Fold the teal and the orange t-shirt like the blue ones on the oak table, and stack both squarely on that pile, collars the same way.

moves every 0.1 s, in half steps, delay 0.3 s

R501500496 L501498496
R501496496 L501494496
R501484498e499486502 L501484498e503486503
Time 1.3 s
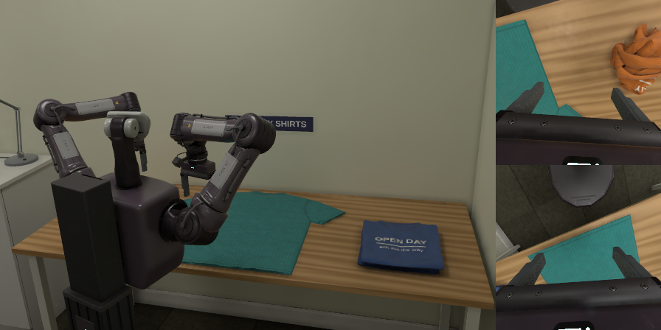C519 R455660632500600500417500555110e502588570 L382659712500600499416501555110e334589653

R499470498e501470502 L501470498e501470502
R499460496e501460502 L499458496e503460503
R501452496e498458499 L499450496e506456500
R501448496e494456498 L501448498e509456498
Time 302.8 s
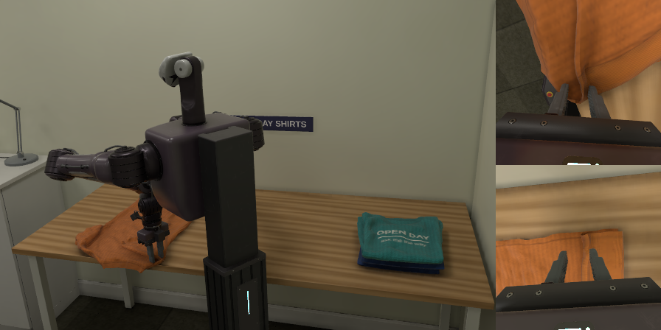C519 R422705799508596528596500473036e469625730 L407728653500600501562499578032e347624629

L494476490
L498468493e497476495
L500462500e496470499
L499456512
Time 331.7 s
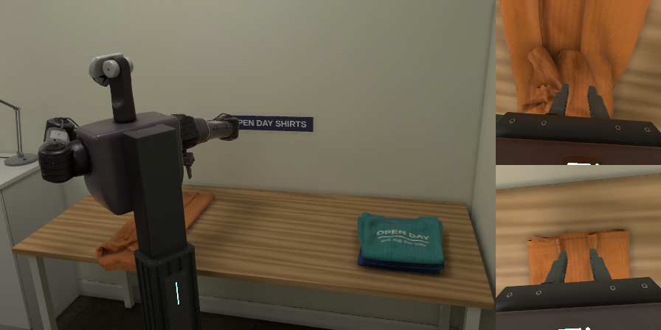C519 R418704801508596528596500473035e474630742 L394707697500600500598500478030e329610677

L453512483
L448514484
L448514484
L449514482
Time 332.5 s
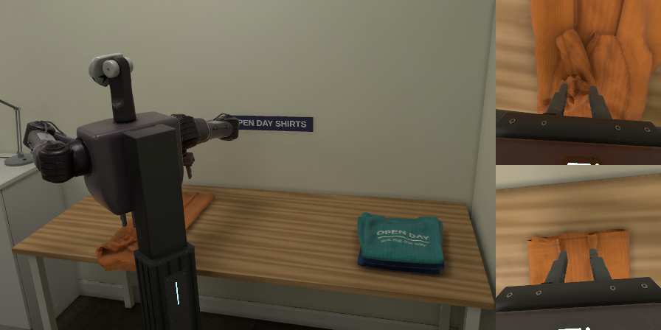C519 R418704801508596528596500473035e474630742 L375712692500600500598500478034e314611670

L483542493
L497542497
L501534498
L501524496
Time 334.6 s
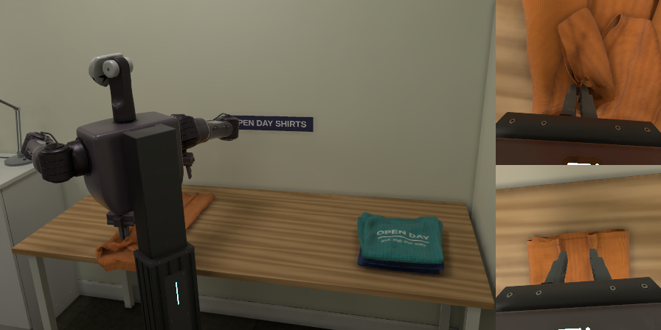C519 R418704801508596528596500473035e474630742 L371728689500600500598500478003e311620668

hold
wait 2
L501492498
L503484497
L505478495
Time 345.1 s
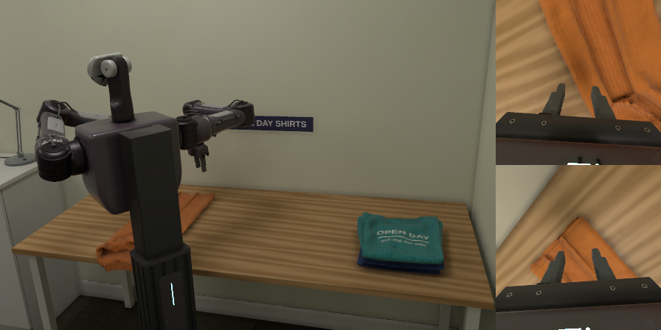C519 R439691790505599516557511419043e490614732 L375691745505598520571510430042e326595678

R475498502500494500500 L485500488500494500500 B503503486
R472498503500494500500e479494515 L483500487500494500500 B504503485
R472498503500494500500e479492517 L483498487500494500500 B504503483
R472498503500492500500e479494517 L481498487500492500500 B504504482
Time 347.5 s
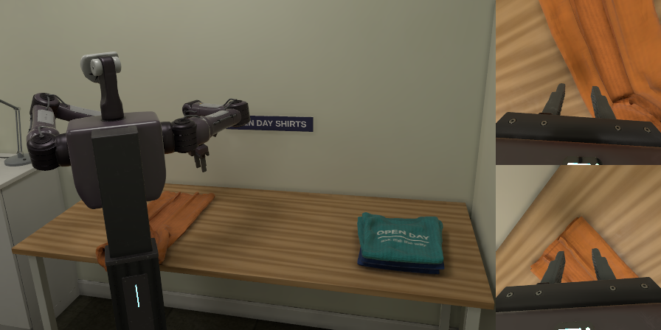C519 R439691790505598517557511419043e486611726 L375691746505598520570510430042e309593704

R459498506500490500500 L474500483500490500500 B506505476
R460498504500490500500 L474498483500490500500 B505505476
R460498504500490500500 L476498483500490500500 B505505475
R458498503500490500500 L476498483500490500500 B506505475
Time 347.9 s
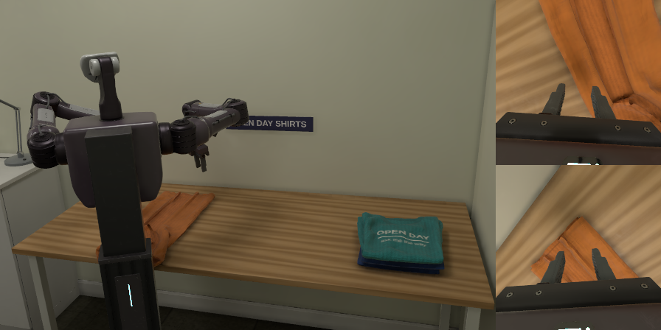C519 R439691790505598517557511419043e484611725 L375691746505598520571510430042e306593711

R457498505500490500500 L473498484500490500500 B506505476
R459498506500490500500 L473500484500492500500 B506505476
R459498506502492501500 L473500484500492500500 B505505476
R460498504502492501500 L475498485502490501500 B505504477
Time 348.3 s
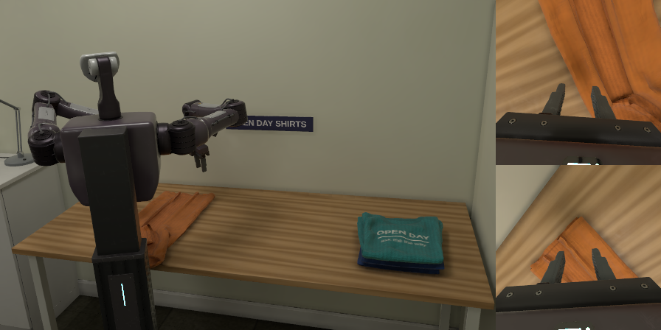C519 R439691790504599516557511419043e482611723 L375691745505598520571510430042e305593719

R462498502500490500500 L476498483500490500500e485494494 B505504478
R462498504500490500500 L477498484500492500500 B506504477
R463498507500492500500 L477500486500492500500 B505505477
R463498507500492500500 L475500487500490500500 B505505478
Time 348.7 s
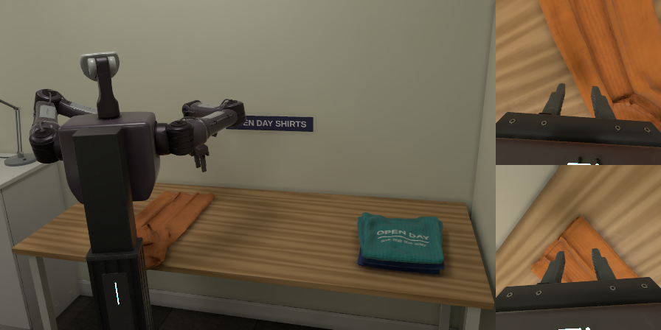C519 R439691790505598517557511418043e482611722 L375691746505598520571511430042e304593724

R462498504500492500500 L475498485500490500500 B505504479
R464496503500492500500 L477498486500492500500 B505504480
R466498503500492500500 L481500487500494500500 B505504480
R468498504502492501500 L481500487500492500500 B505504480
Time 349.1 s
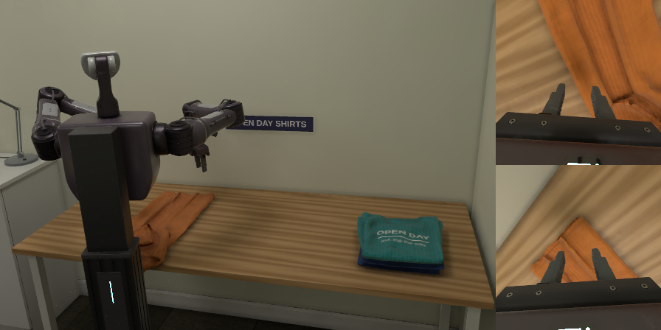C519 R439691790504599516557511418043e480611721 L375691746505598520571511430042e304592730

R468498504502492501500 L479498486500492500500 B504504481
R468498502500492500500 L480498489500492500500 B504504482
R468498502501492498500 L480498489500494500500 B504503482
R470498502501494498500 L482500489500494500500 B504503483
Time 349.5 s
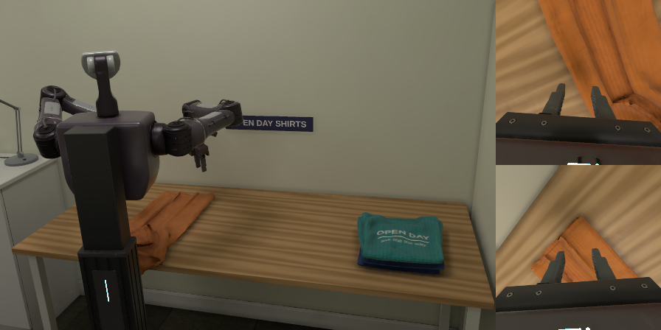C519 R439691790504598517557511418043e479611720 L375691745505598520570510430042e305592737

R474500503500494500500 L482500489500494500500 B504503484
R474500503499494502500 L484498490500494500500 B504503485
R477498502500494500500 L484498490500494500500 B503503486
R477498502500494500500e483494510 L484500490500494500500 B503503486
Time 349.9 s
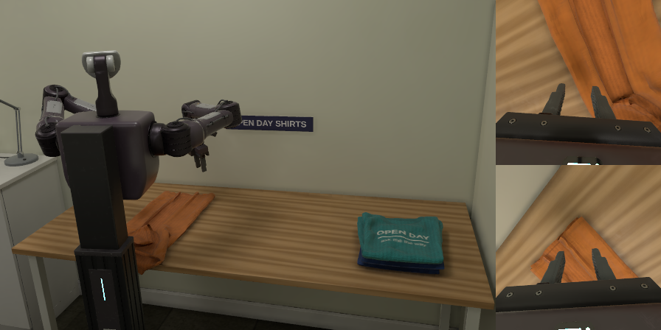C519 R439691790505598517557511418043e477611719 L375691745506598520570510430042e305592743

R477498500500494500500 L486498490500494500500 B503503487
R481498501500496500500 L488498491500496500500 B503503488
R481498501500496500500 L488500493500496500500 B502502489
R483498502500496500500 L489500493500496500500 B502502489
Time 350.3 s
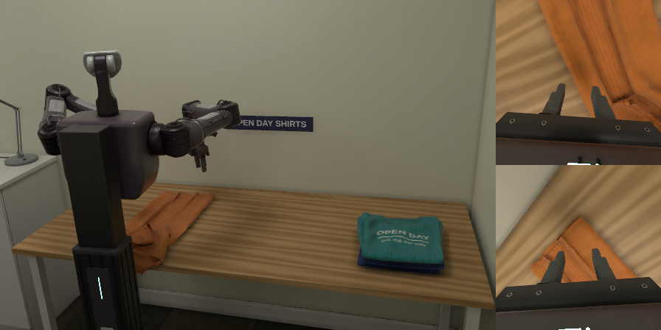C519 R439691790505598517557511419043e476610718 L375691745506598520570510430042e306592747

R485498500502496501500 L492498492500496500500 B502502490
R485498500 L492498492502496501500 B502502492
R487498501500498500500 L491498494 B502501493
R487498501500496500500 L493500494500498500500 B502501493
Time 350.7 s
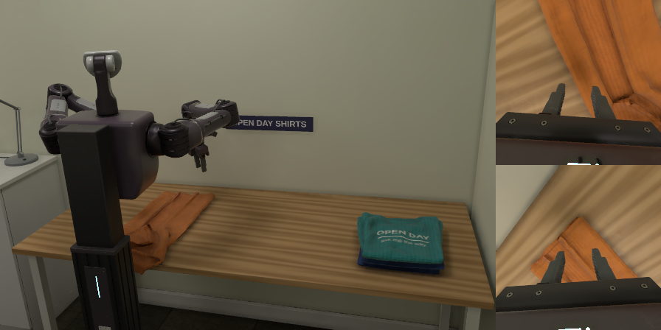C519 R439691790505599516557511418043e475610717 L375691746506598520570510430042e307592749

R492498500 L493500494 B501501494
R492498498500498500500 L495500495500498500500 B501501496
R492498498 L495498495500498500500 B501501497
B501501497
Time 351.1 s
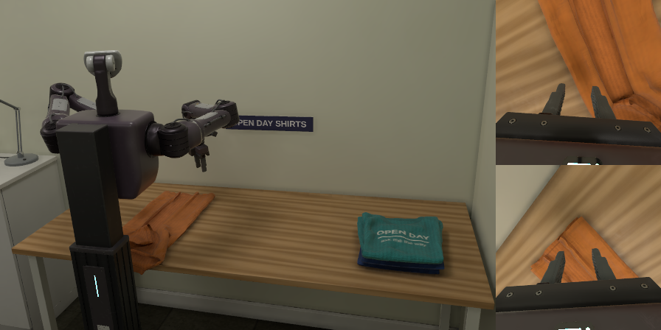C519 R439691790505598517557511419043e475610717 L375691746506598520570511430042e308592752

hold
R499500498
hold
L499498498
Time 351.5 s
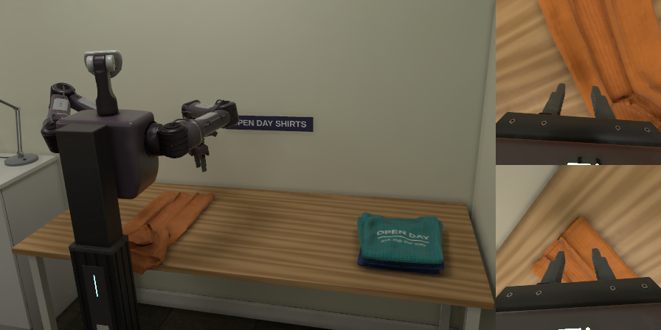C519 R439691790505598517557511418043e475610717 L375691745506598520570511429042e308592753

hold
hold
hold
R500502500500504500500 L504502509500506500500
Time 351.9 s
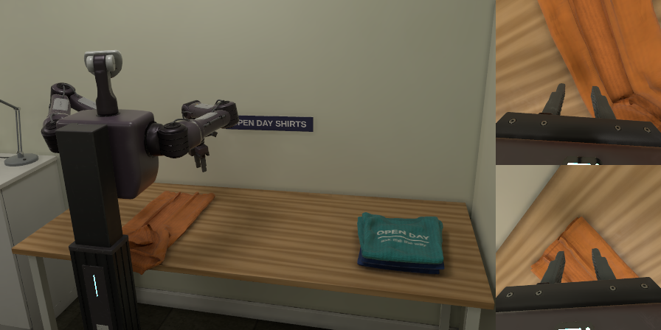C519 R439691790505598517557511418043e475610717 L375691746506598520570511429042e308592753

R502504501499510502500e490496506 L506504522499512502500
R501508502498514501500e486488507 L511508536499516504500
R502510507498518501500e481488509 L515510545497522503500
R504514507497522503500e475494514 L516512556497528505500
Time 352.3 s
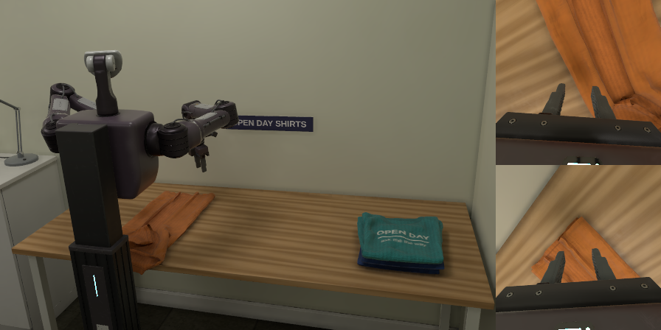C519 R439691790505599517555511417043e474610717 L375691747506598520568511427042e308592753

R504514507497524503500e478494511 L518512563498530506500
R504514507499526504500e478496511 L520512563498530506500
R504514507497526503500 L519514561497530505500
R502514507497524505500 L519514561497532505500
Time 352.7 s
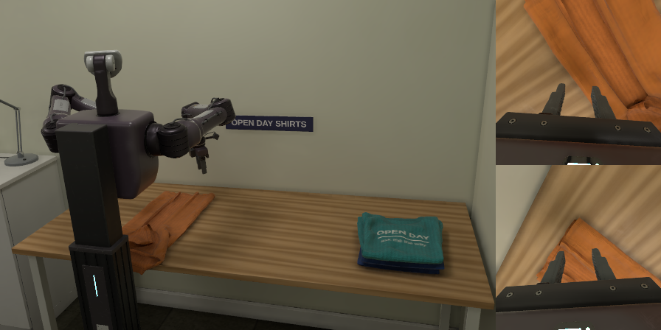C519 R440694792505599514541510410043e471608719 L378694759506598516553511416042e308594753

R503514505497524505500e480512511 L520512563498532506500
R505514505497526503500e476506512 L518512563498530506500
R504514507497526503500e469510515 L521512561499530504500
R504516507497524503500 L519514561498532506500
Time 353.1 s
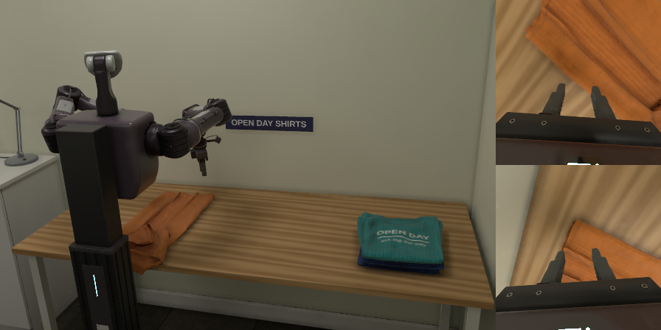C519 R441698794504599510523509403043e467609721 L383697773505599512531510405042e313595755

R504514507499524504500 L518512563497532505500
R502514507499524504500 L518514563497530505500
R502516507497524503500 L518514563499530504500
R503524505495524503500 L517522560497528503500e562538502
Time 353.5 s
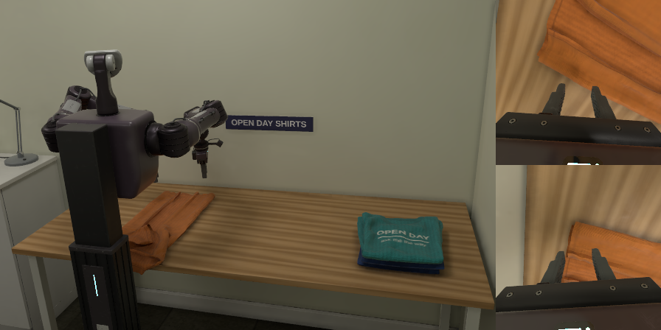C519 R442702797503600507501507400043e462611723 L387701790503600509504508400042e324597756

R503532505495522503500 L514536556495524505500e570556500
R503542505495518503500 L515548552493520504500e580570497
R503548505494516500500 L514552549493516502500e587584484
R502552501496512501500e406560510 L509554536495512503500e585590475
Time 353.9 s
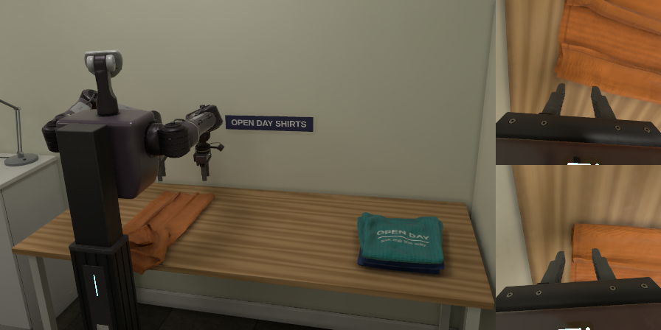C519 R442706799501600504484504401043e457615725 L391705802502600505485505401042e334601757

R496546499500506500500e434550499 L504552522498508501500e575582468
R500536494e466536497 L500540508e551562472
R498528491e486522496 L501528498e528544481
R501516490e499510498 L497516495e516526488
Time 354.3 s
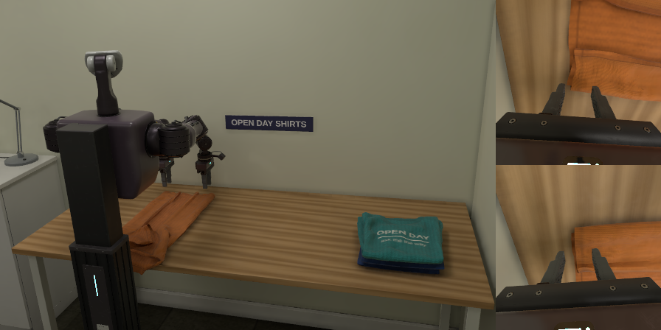C519 R443718801500600500474500403043e442626728 L394718812500600499474499403042e351617754

Le508512492
hold
hold
hold
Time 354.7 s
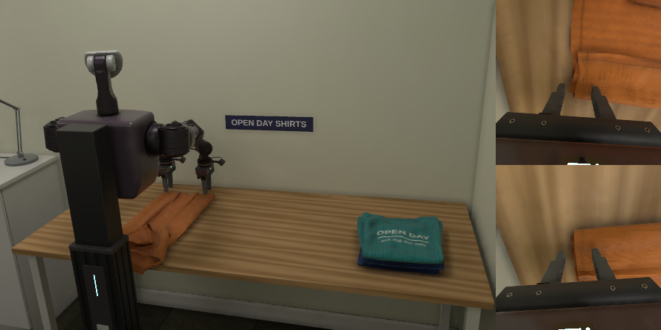C519 R443723801500600500474500404043e437630727 L394723813500600500473500404042e357626751

hold
hold
L494496490
L495496488
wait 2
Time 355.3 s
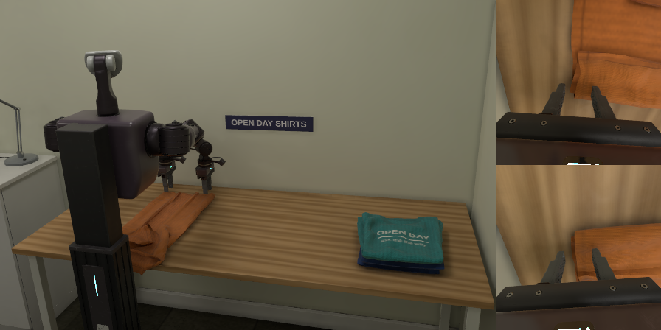C519 R443724801500600500474500404043e438630727 L394723813500600500473500404042e357626751

hold
R501502490 L495502495
R501506490e499508496 L496508493
R498512491e499508498 L498514491
R498516491e497512497 L498516491
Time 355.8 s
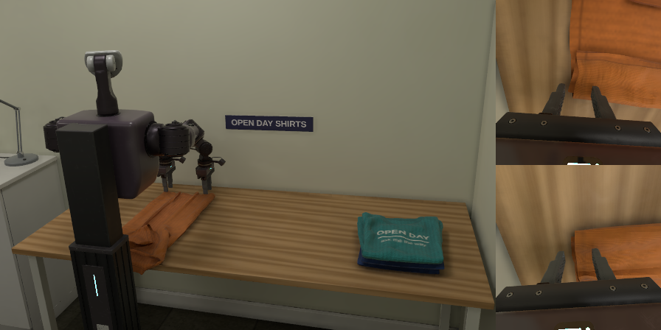C519 R443724801501600500474500404043e438630727 L394723813500600500473500404042e356625752

R499518489 L498518493e519532484
R499516489 L498518493e519532482
R498512491 L498514491e514526485
R498510491 L496508491e509520490
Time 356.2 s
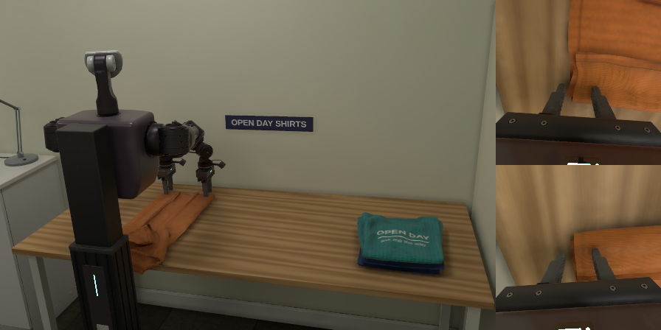C519 R443727801501600500474500404043e438631727 L394727812500600500473500404042e357628751

R498504491 L496504493
hold
hold
hold
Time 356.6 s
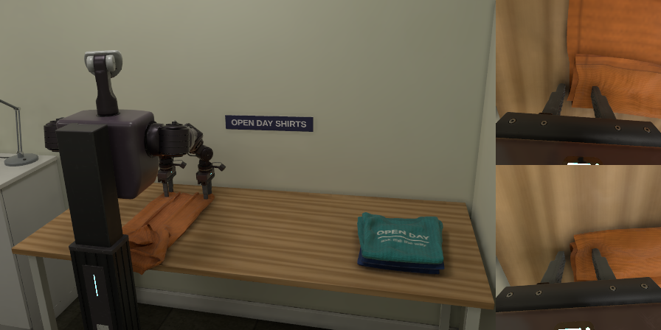C519 R443730801501600500474500404043e436634727 L394730812500600500473500404042e360632748

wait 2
R499504489500500500494 L496502491500500500496
R497504489500500500489e508494500 L497502489500500500490
R497504487e510494501 L495502488
R498504485500500500484 L495502486502500501485
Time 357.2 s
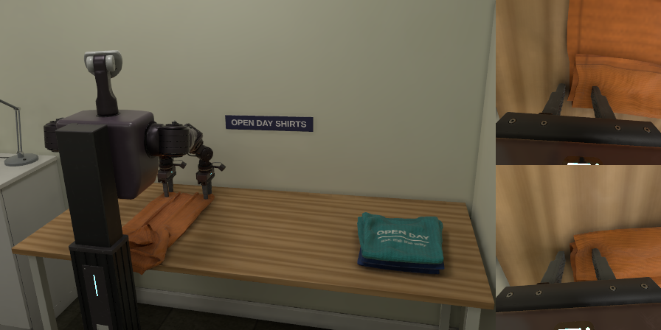C519 R443730801500600500474500404043e436634727 L394730812500600500473500404042e360632748

R497502487 L495502488
R498504491502500501492 L494502492501500498492
R499504489 L494502490
R499502489500500500495 L494502490500500500496
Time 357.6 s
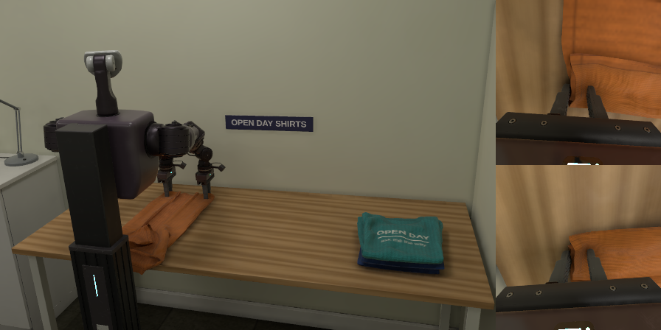C519 R442730799500600500474500404027e438632727 L394730811499600500473500404027e358631749

R499504487 L494502490
R499504489500500500495 L494502490500500500495
R499502487 L495502488
R499504487500500500496 L496502491500500500496
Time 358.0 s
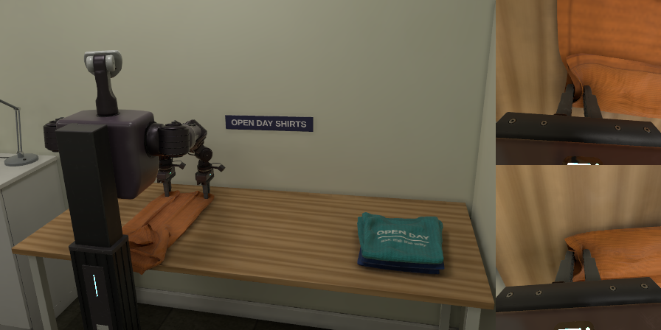C519 R442730799500600500473500404015e441631727 L394730810500600500473500404015e356629751

R499504487 L495502488
R499504487 L495502488
R497504487 L494502490
R497504487 L495502488
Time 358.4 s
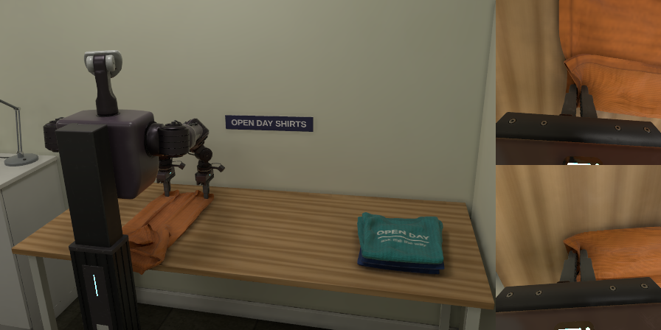C519 R442730798500600500473500404006e442629727 L394730809500600500473500404006e354628752

hold
R499504489
R499504489500500500500
hold
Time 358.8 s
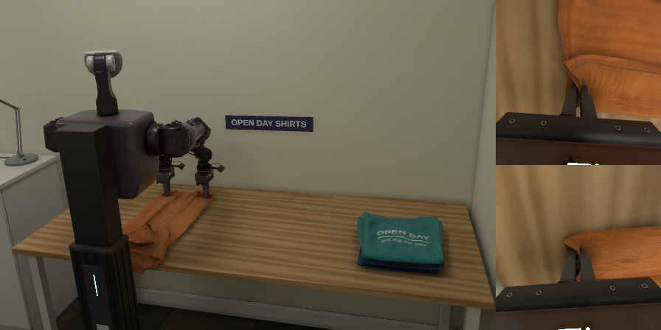C519 R441730797500600500473500404006e444628727 L393730808500600500473500404006e352627753

hold
hold
hold
R498502491
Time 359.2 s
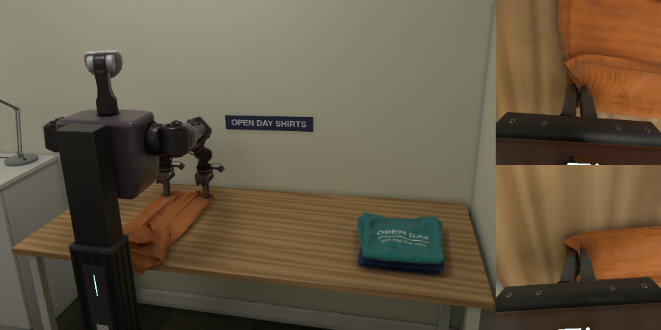C519 R441730797500600500473500404006e445628727 L393730808500600500473500404006e352627753

R499496489 L496496493
R499490489 L496488491
R500478492e502498499 L496476491
R500468492 L497468489
R497464487 L493464486502498501495
R496460482 L496460484
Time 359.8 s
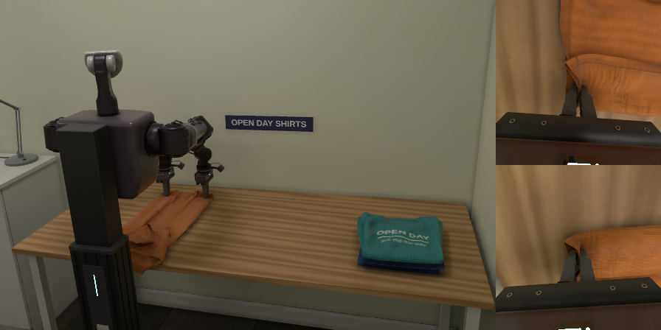C519 R441728796500600500473500404005e448626727 L393728807500600500473500404005e350624754

R498460483 L493460486500500500500
R498462483 L494462484
R496462482 L496462484
R494462482 L496462484
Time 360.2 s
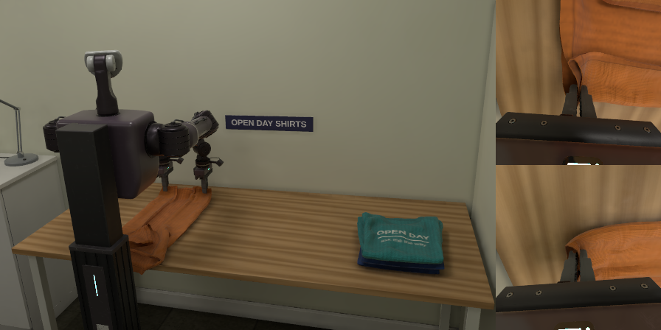C519 R441721795500600500473500404005e453621726 L393720805500600501474501404004e345619756

R495466480 L493466481
R496470482 L494470482
R497476487 L495478486
R497484489 L497484489
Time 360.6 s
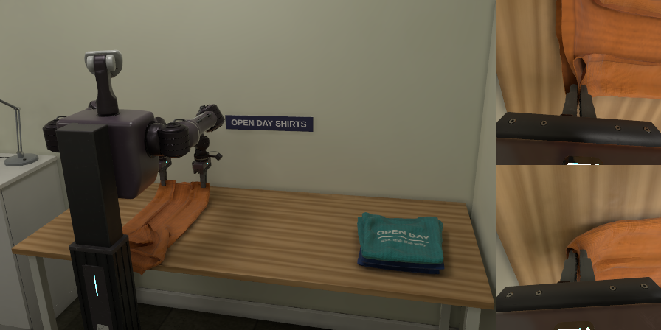C519 R440713791500600500473500404005e459615725 L392712802500600500473500404004e340613757

R498492491 L498492493
hold
hold
hold
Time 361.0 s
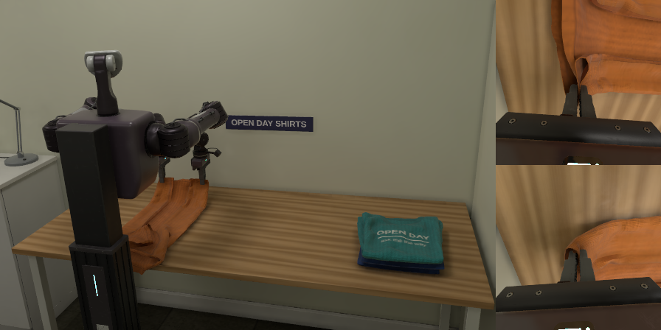C519 R439708789500600500473500404005e462611723 L391708800500600500473500404004e336609758

hold
hold
R499500496 L500500500
L502500501
R501500496
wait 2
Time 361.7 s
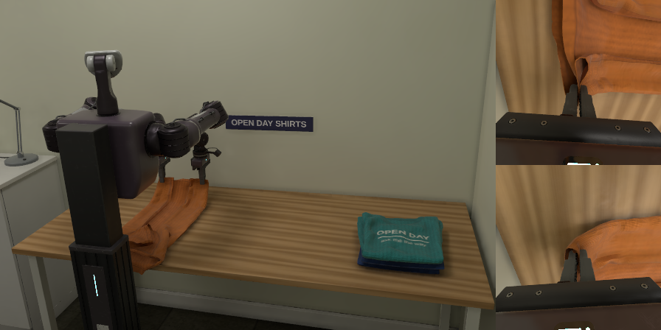C519 R439708789500600500473500404005e463611723 L391708800500600500473500404004e336609758

R498490491 L496490491
R496480484 L494480484
R494468478 L493468480
R493462471 L493460473
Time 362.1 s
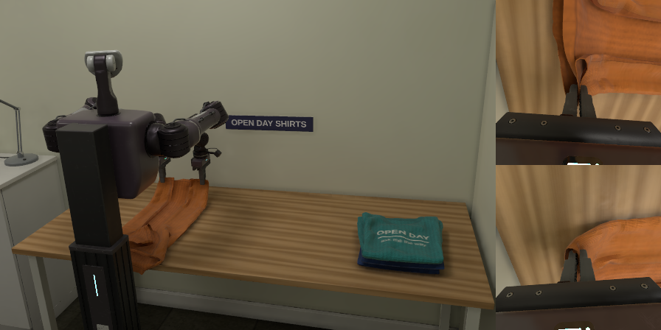C519 R440708789500600500473500404005e464611723 L391708800500600500473500404004e336609758

R492454467 L490454468
R491452464 L491452464
R490454460 L488454460
R489458458502500499500e517462482 L487458457500500500500
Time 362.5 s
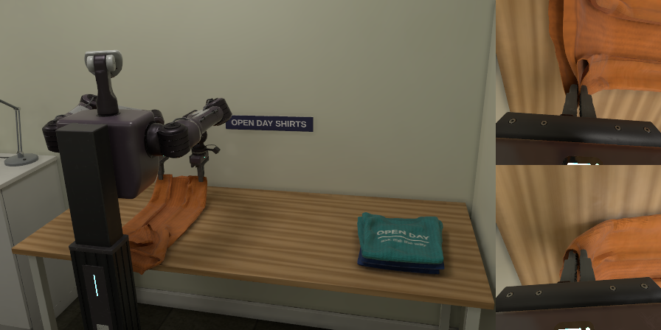C519 R438703785500600500473500404005e467607721 L390702796500600500473500404004e332605758

R487462455e516456479 L485462455502500499500
R486464451502500499500e518468478 L486464453504500499500e473464491
R486464451e518472478 L486464451e480462489
R486464451502500501500e513464476 L488464451502500499500
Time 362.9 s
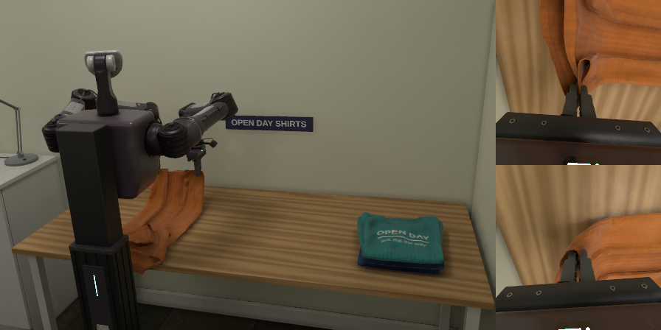C519 R436693777500600501473501404005e474600716 L388693788500600501473501404004e324599757

R485472448504500499500e514470477 L486472451504500499500
R485480446505500497500e518484478 L485480448504500499500e478478490
R486484451504500499500e517490482 L485484448504500499500e483470485
R487486455504500499500 L488486453504500499500e482478489
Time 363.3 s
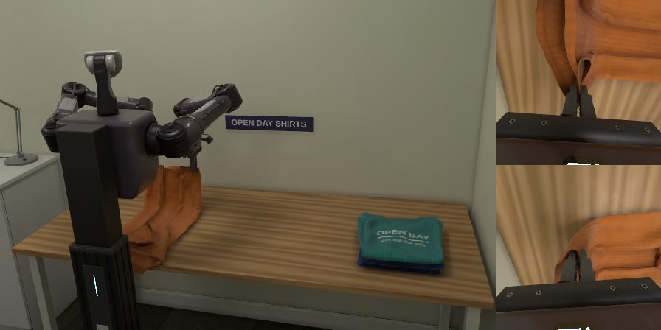C519 R433685766501600503473503404005e478592710 L385685778501600504473504404004e317592754

R491488464 L491488464504500499500
R493492473502500499500 L492492475502500499500
L495496486
hold
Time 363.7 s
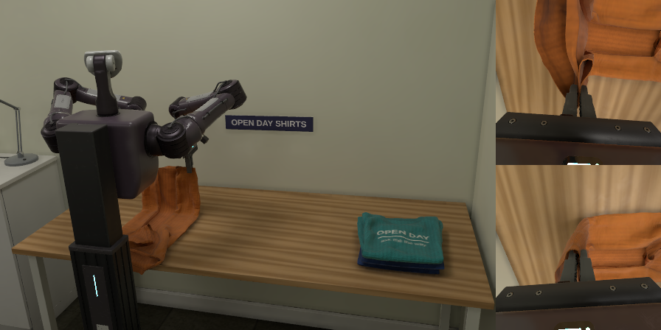C519 R430681756502600507473508404005e482589705 L382681767502600507473508404004e312587752

hold
hold
R499498496
hold
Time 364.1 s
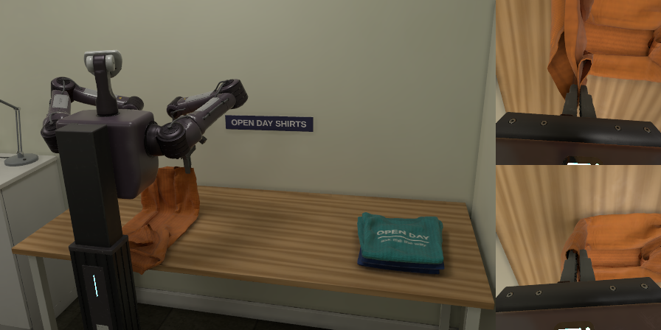C519 R430680753503600509473509404005e483588704 L381680764502600508474509404004e310586751

B496500500
B486500500
B473500500
B460500500
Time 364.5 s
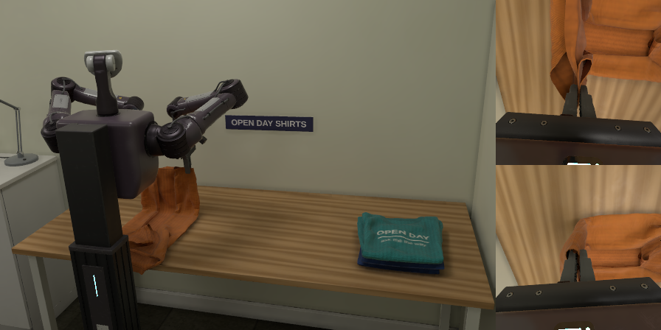C519 R430680752503600508473509404005e483588704 L381680764502600508473508404004e310586751

B450500500
B443500500
B440500500
B439500500
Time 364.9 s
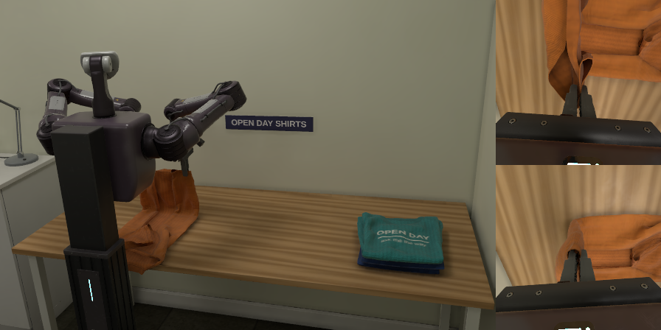C519 R426680740503600508473509404005e479588687 L378680751502600508473508404004e306586735

B441501500
B445501500
B451500500
B460500500
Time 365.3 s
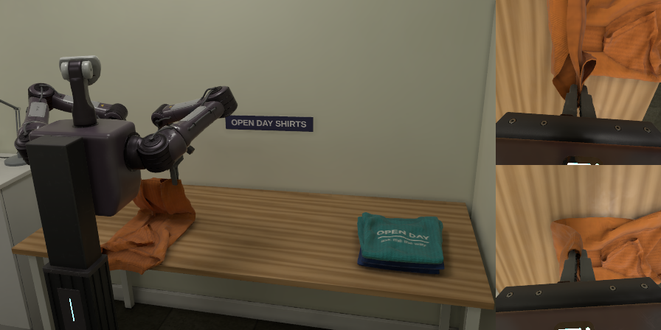C519 R420680716503600509473509404005e474588668 L371680728502600508473509404004e301586715

B471500500
B484500500
hold
hold
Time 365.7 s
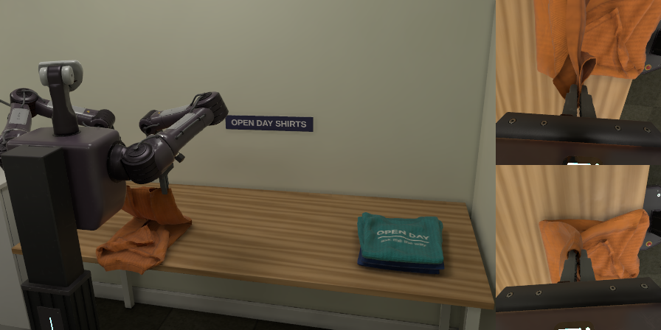C519 R413680695503600509473509404005e467588647 L365680706502600509473509404004e295586694

hold
hold
hold
hold
